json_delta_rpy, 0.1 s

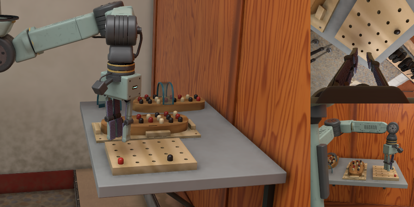R 568 -402 81, 0 1 -100, 69 -72 0, 24. Camera 483 -1427 465, 15 95 -29, 99 -15 3

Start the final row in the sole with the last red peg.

{"arm": {"position": {"x": -0.7, "y": -11.6, "z": -5.6}}}
